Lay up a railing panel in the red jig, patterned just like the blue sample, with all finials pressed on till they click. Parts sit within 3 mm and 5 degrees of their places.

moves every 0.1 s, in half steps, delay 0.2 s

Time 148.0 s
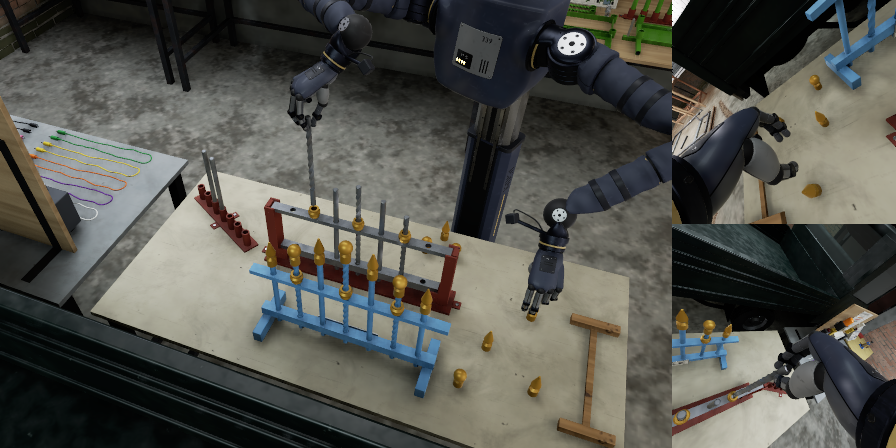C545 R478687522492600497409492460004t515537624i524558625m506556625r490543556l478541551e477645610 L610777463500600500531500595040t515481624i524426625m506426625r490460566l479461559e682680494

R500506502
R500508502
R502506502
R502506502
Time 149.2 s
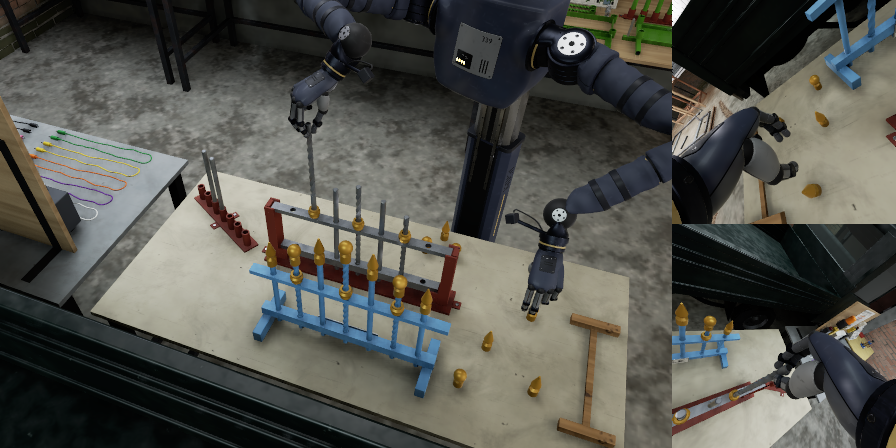C545 R478692522492600497409492460004t515537624i524558625m506556625r490543556l478541551e476647610 L610776463500600500531500595040t515481624i524426625m506426625r490460566l479461559e682680494

R500534500
R500544500
R500544500
R500548500
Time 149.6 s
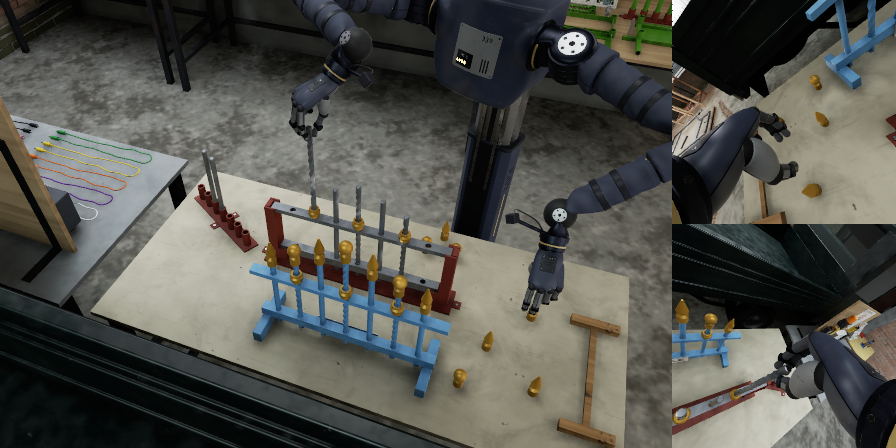C545 R478696522492600497409492460004t515537624i524558625m506556625r490543556l478541551e476649609 L610776463500600500531500595040t515481624i524426625m506426625r490460566l479461559e682680494

R502552500
R502568502
R500584502
R500592500
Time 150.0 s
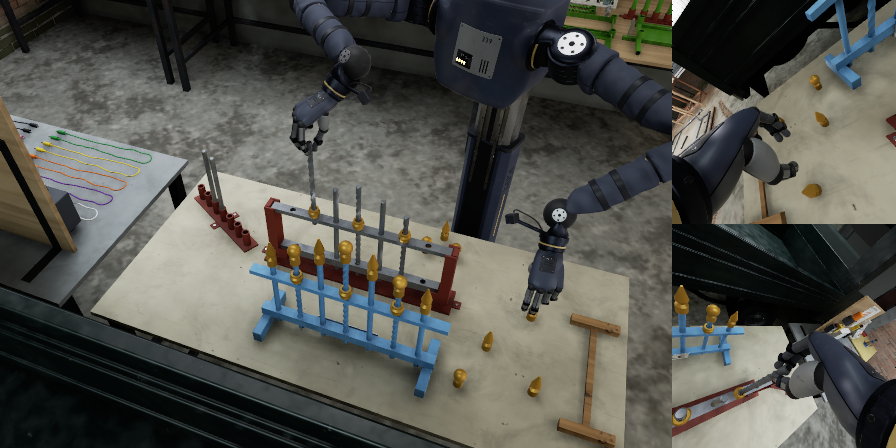C545 R478708522492600497409492460004t515537624i524558625m506556625r490543556l478541551e475656608 L610776463500600500531500595040t515481624i524426625m506426625r490460566l479461559e682680494

R500588500
R500570502
R500550502
R502538502
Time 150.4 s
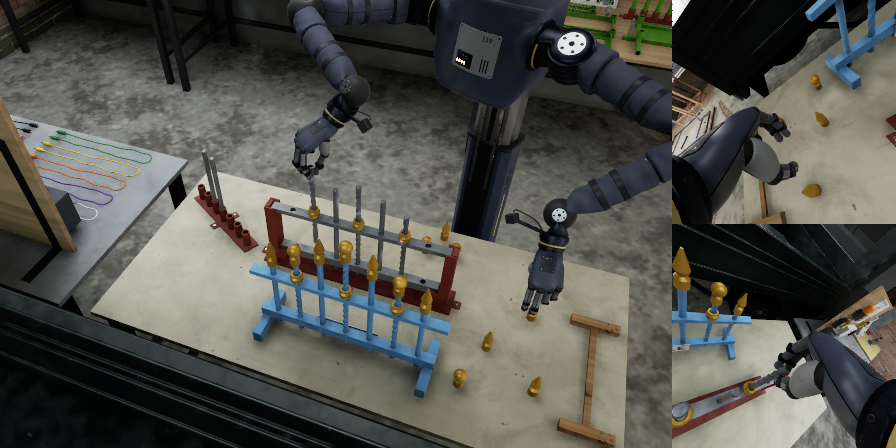C545 R478726522492600497409492460004t515537624i524558625m506556625r490543556l478541551e474663607 L610777463500600500531500595040t515481624i524426625m506426626r490460566l479461559e682680494

R502536500
R500544500
R500552500
R500544500
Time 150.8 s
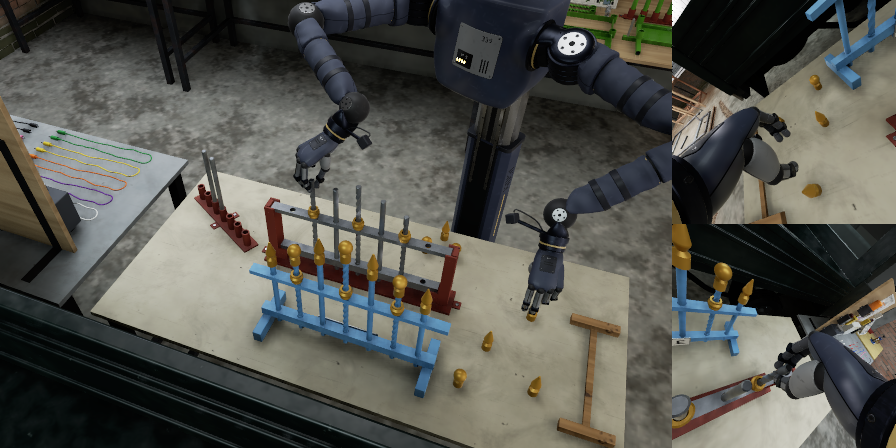C545 R478736522492600497409492460004t515537624i524558625m506556625r490543556l478541551e474669606 L610776463500600500531500595040t515481624i524426625m506426626r490460566l479461559e682680494

R500528500
R500510500
hold
hold
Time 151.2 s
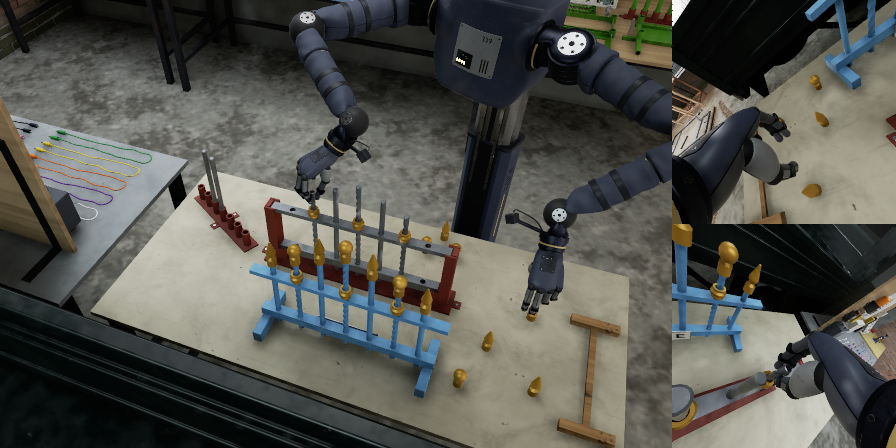C545 R478745522492600497409492460004t515537624i524558625m506556625r490543556l478541551e475673605 L610776463500600500531500595040t515481624i524426625m506426626r490460566l479461559e682680494

hold
R500500500t501509497i498494498m500497499
Rt500503499i499498499m500499499
Rt500499500i500501500m500501500
Rt500498500i501502500m500502500
Rt500497500i500503500m500504500
Rt500496500i500504500m500505500
Rt500495500i500504500m500506500r500498504l500500503
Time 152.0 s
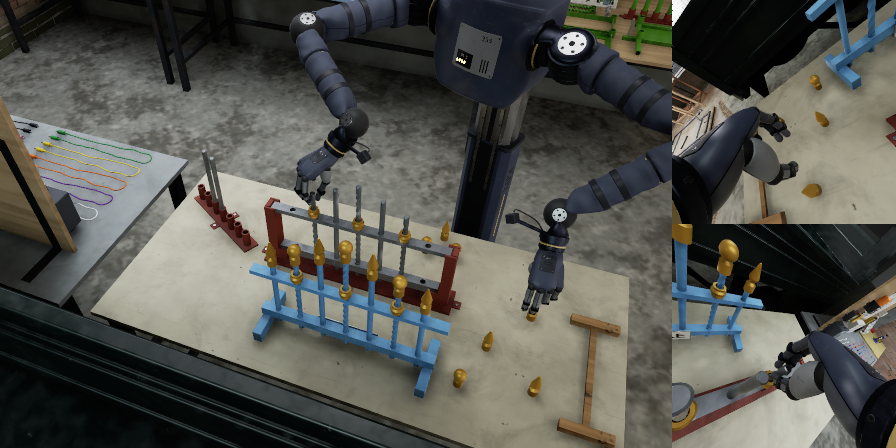C545 R478745522492600497409492460008t515535624i524560625m506557625r490543556l478541551e475674604 L610776463500600500531500595040t515481624i524426625m506426625r490460566l479461559e682680494

Ri500503500r500499504l500499503
R500500502r500498507l501498506
Rl501499503
Rr500500504l500500503
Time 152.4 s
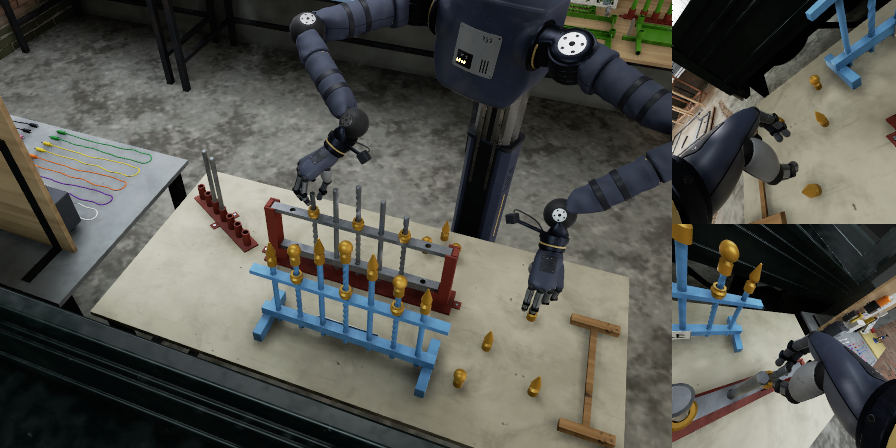C545 R478745522492600497409492460018t515530624i524564625m506564625r490542559l478541554e475674604 L610777463500600500531500595040t515481624i524426625m506426625r490460566l479461559e682680494

Rr500500502l500500502
Rr500500502
hold
Rr500500502l501500501
R500496500
R500472500
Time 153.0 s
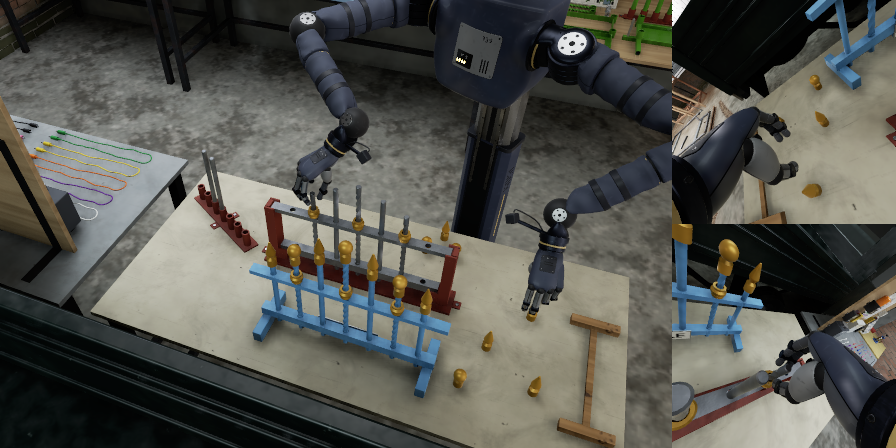C545 R478745522492600497409492460019t515530624i524564625m506564625r490541565l478540558e475674605 L610776463500600500531500595040t515481624i524426625m506426625r490460566l479461559e682680494

R498448500t500497500i500503500m500503500l500499501
R494442504500498500500
R486450510
R459466525500496500500
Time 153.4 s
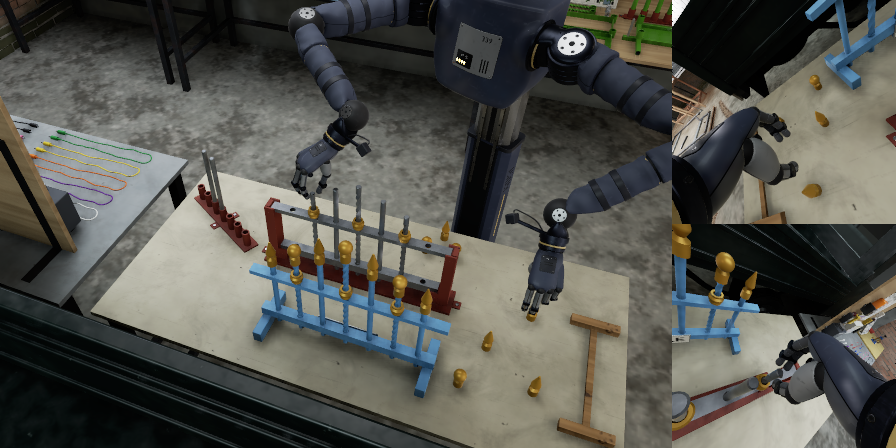C545 R478737522492600497409492460023t515528624i524566625m506566625r490541566l478539560e474669606 L610777463500600500531500595040t515481624i524426625m506426626r490460566l479461559e682680494

R429480540500494500500
R410490551500494500500
R404496557500492500500
R404502559500494500500e487492580
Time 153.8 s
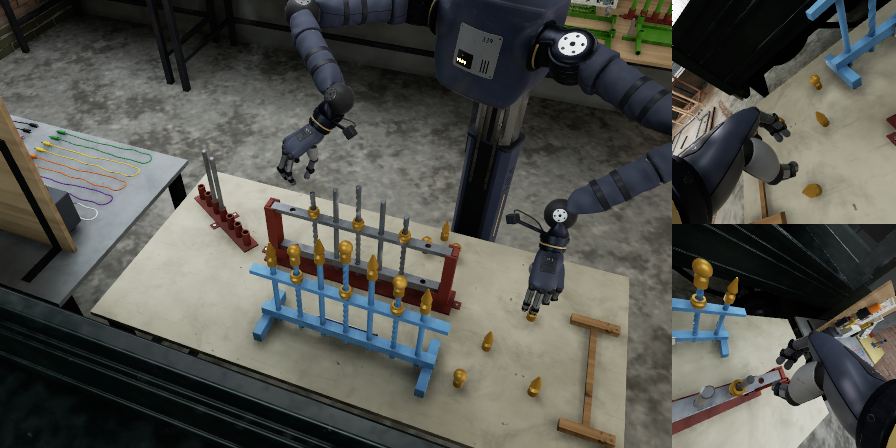C545 R468732528492600497410492457025t515527624i524567625m506567625r490541566l478539560e471666614 L610777463500600501531500595040t515481624i524426625m506426626r490460566l479461559e682680494

R406506559500494500500
R408510557500494500500
R408516559500496500500
R408518559498496500500
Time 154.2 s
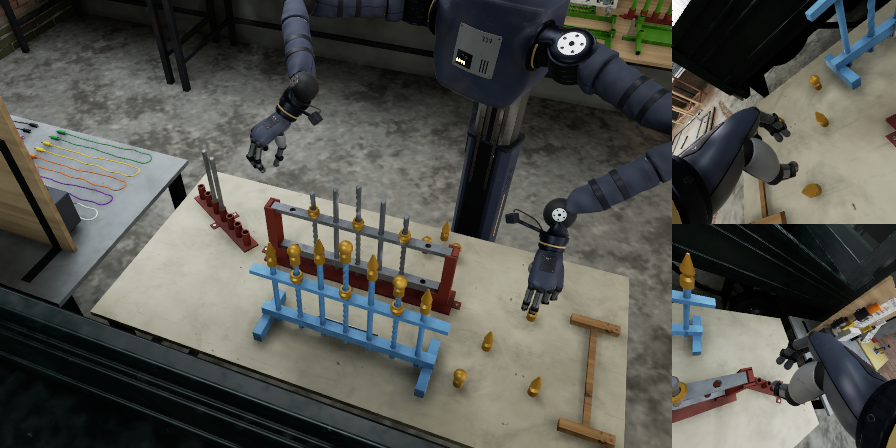C545 R447732541493600496413492452025t515527624i524567625m506567625r490541566l478539560e469665631 L610776463500600500531500595040t515481624i524426625m506426625r490460566l479461559e683680494

R408518561498496500500
R408516561500496502500
R408516559500494502500
R410520555500494500500
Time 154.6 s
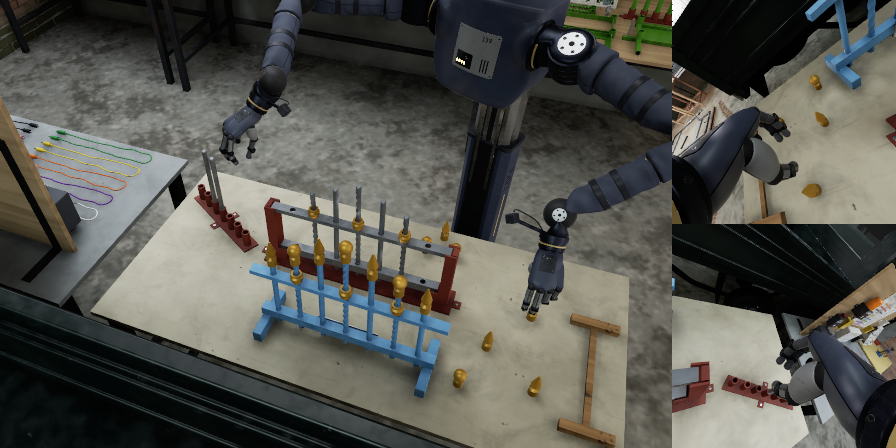C545 R427736554493600496414492450025t515527624i524567625m506567625r490541566l478539560e469668644 L610776463500600500531500595040t515481624i524426625m506426625r490460566l479461559e683680494

R414522553500496500500e498506510
R433524542500496500500e500502504
R457524527
R480516513
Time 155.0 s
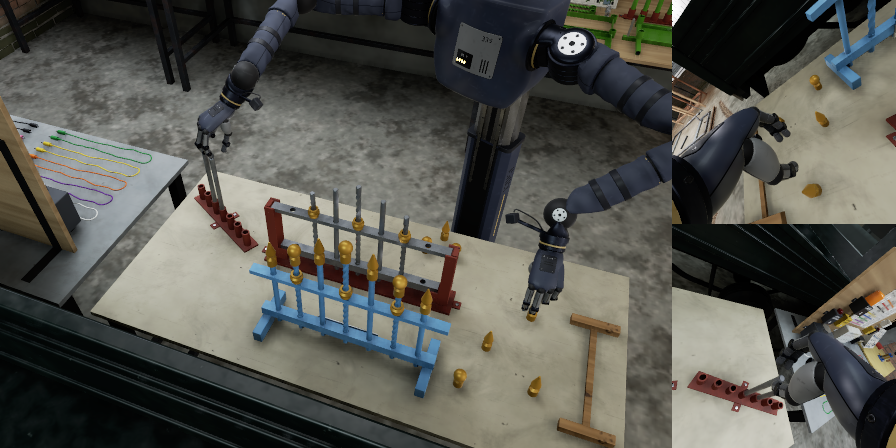C545 R409741566493600496416492446025t515527624i524567625m506567625r490541566l478539560e469670648 L610776463500600500531500595040t515481624i524426625m506426626r490460566l479461559e683680494

R494506502500500502500
hold
hold
hold
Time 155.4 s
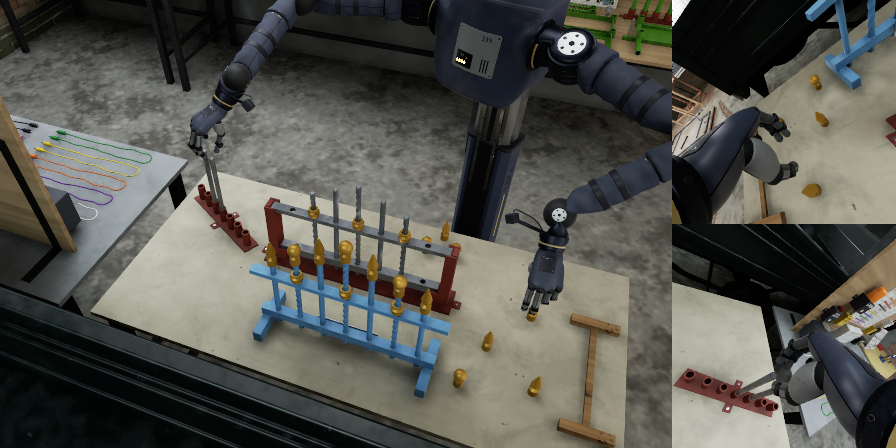C545 R405744568493600496417492445025t515527624i524567625m506567625r490541566l478539560e469671648 L610776463500600500531500595040t515481624i524426625m506426626r490460566l479461559e682680494

hold
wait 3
R500526498
R500550498
R500554498
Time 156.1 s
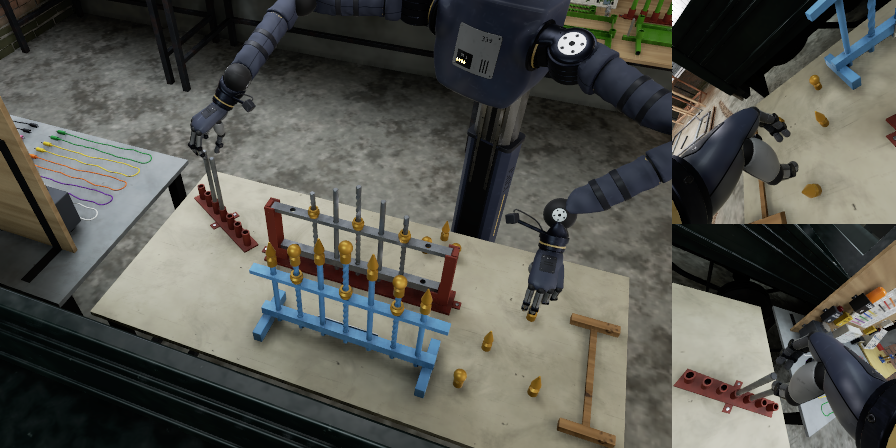C545 R405744568493600496417492445025t515527624i524567625m506567625r490541566l478539560e469671648 L610776463500600500531500595040t515481624i524426625m506426625r490460566l479461559e682680494

R500538498
R500520500
hold
hold
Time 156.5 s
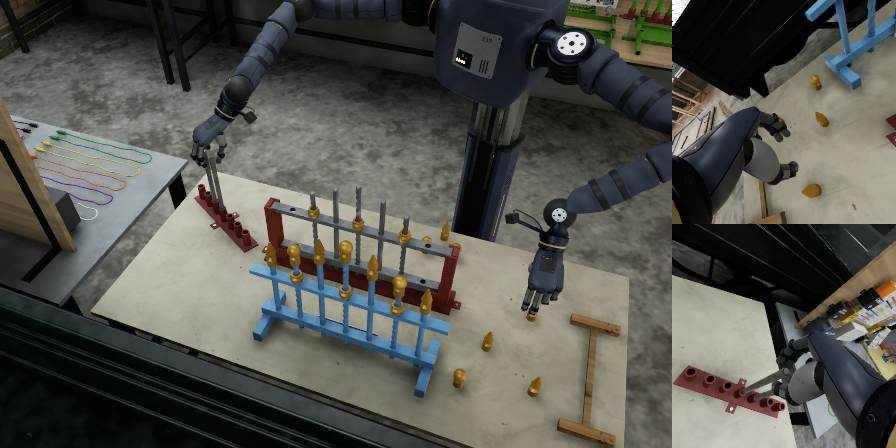C545 R405753568493600496417492445025t515527624i524567625m506567625r490541566l478539560e469675645 L610776463500600500531500595040t515481624i524426625m506426626r490460566l479461559e682680494

Rt500504500i500496500m500497500
R500500500t500505500m500496500
Ri500495500
Rt500504500i500495500m500496500
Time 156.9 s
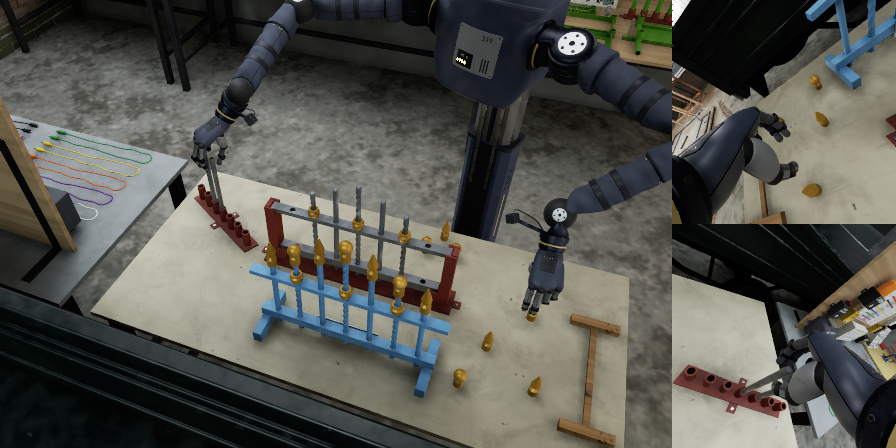C545 R405754568493600496417492445024t515527624i524566625m506566625r490541566l478539560e469675645 L610776463500600500531500595040t515481624i524426625m506426625r490460566l479461559e682680494

Rt500504500i500495500m500496500
Ri500495500
Rt500504500i500495500m500496500
Rt500504500i500495500m500496500
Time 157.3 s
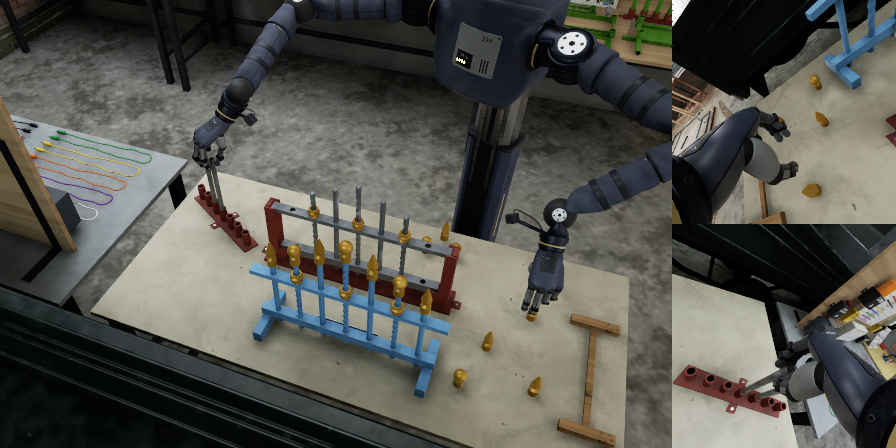C545 R405754568493600496417492445013t515533624i524560625m506561625r490541566l478539560e469675645 L610776463500600500531500595040t515481624i524426625m506426625r490460566l479461559e682680494

Rt500502500i499495500m500496500
Rt500502499i499499499m500500499
Rt501508497i499497498m500498498r500500498l501501498
Rt502514495i499495498m500496498r500500497
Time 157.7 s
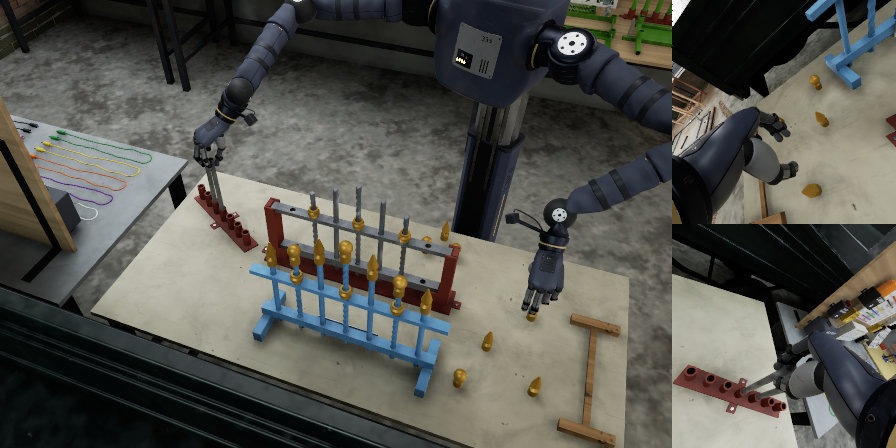C545 R405754568493600496417492445007t515535625i524556626m506558625r490541566l478539560e469675645 L610776463500600500531500595040t515481624i524426625m506426625r490460566l479461559e682680494

Rt502514495i499494498m500494498l501501497
Ri498493498r500500497l501500497
Rr500500497
Rl500500498
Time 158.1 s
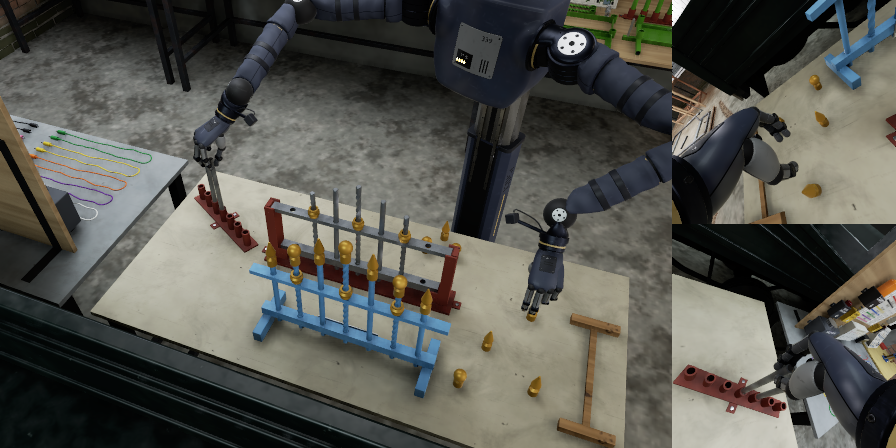C545 R405754568493600496417492445005t515537624i524555625m506558625r490541564l479540557e469675645 L610776463500600500531500595040t515481624i524426625m506426626r490460566l479461559e682680494

Rr500500497l500500498
R500496500
R500478500r500501497l500501498
R500456500
R502438500
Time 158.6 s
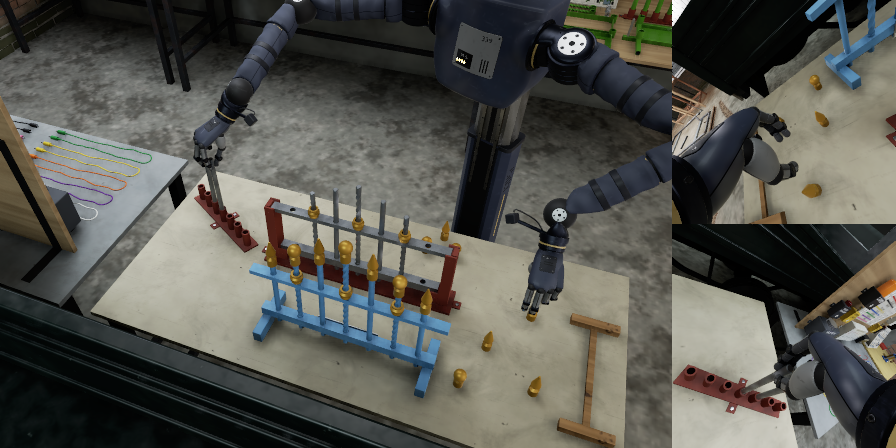C545 R405754568493600496417492445005t515537624i524555626m506558625r490540560l479540554e469675645 L610776463500600500531500595040t515481624i524426625m506426626r490460566l479461559e682680494

R502432502t501512496m499494497r500501498l500501498
R502438502
R502450500
R506460498r500501499
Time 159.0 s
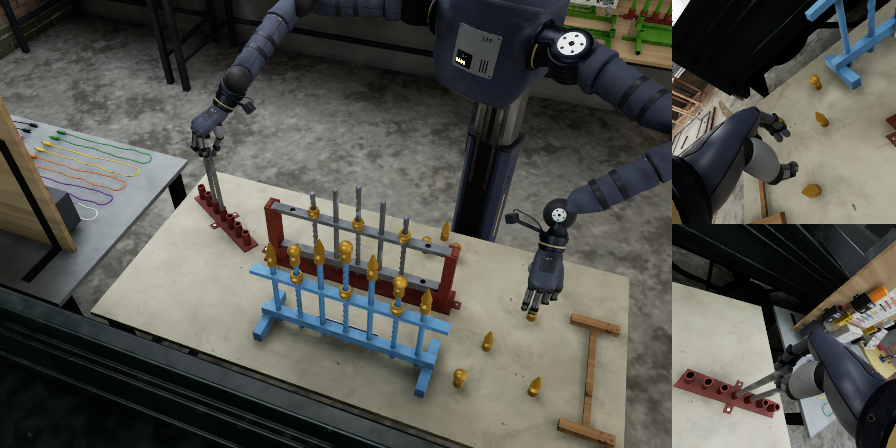C545 R405743568493600496417491445005t515537624i524555626m506558625r490542558l478541552e469671648 L610776463500600500531500595040t515481624i524426625m506426625r490460566l479461559e682680494

R514464494500498500500
R526462491500496500500
R540462487500494500500
R555462480500490500500
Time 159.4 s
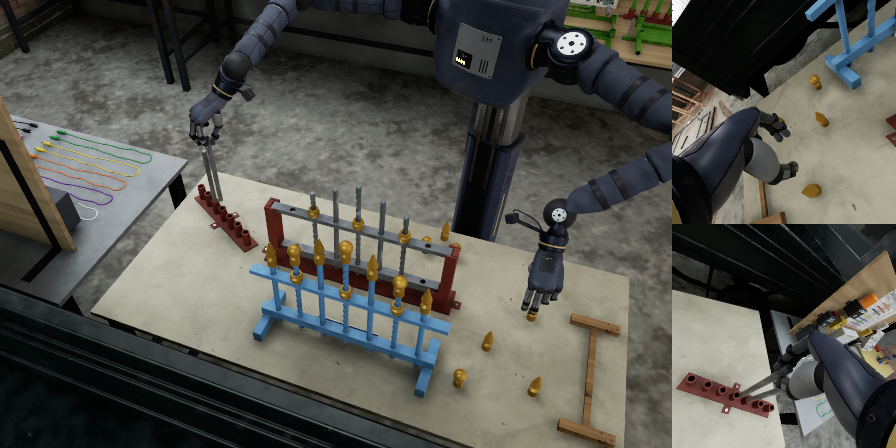C545 R406734567493600496417491445004t515537624i524555626m506558625r490543556l478541551e469668650 L610776463500600500531500595040t515481624i524426625m506426625r490460566l479461559e682680494

R567464474500488500500
R579464469500488500500e502484508
R589466469500486498500e502482506
R595466467500482498500e502482504
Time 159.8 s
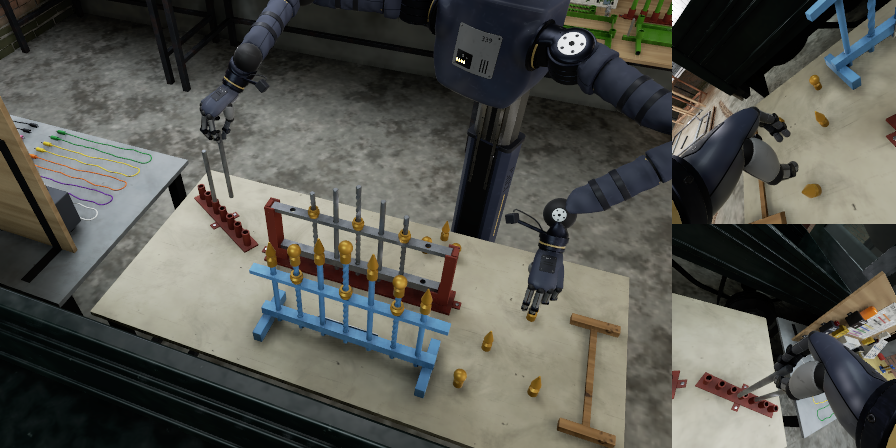C545 R417727563493600495421491440004t515537624i524555626m506558625r490543556l478541551e470665653 L610776463500600500531500595040t515481624i524426625m506426626r490460566l479461559e682680494

R597464467500480500500
R599464469500480500500
R601464469500480498500
R601464471500478498500
